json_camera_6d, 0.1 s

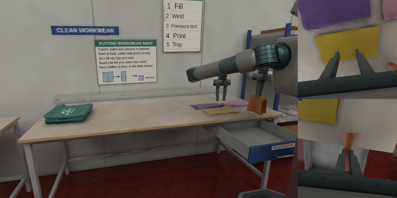R 831 -27 1379, -4 97 24, 98 -1 21, 11. L 590 4 1494, 1 97 24, 98 -6 19, 49. Base. Camera 1285, -2 -97 -24
{"right": {"position": [0.831, -0.027, 1.379], "rotation": [-0.206, -0.246, 0.947, 0.977, -0.009, 0.211], "gripper": 0.011}, "left": {"position": [0.590, 0.004, 1.494], "rotation": [-0.203, -0.229, 0.952, 0.979, -0.061, 0.194], "gripper": 0.049}, "base": [0.000, 0.000, 0.000]}

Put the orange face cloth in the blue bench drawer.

{"right": {"position": [0.802, -0.012, 1.337], "rotation": [-0.205, -0.237, 0.950, 0.974, 0.042, 0.221], "gripper": 0.009}, "left": {"position": [0.590, 0.004, 1.494], "rotation": [-0.203, -0.229, 0.952, 0.979, -0.061, 0.194], "gripper": 0.049}, "base": [0.000, 0.000, 0.000]}
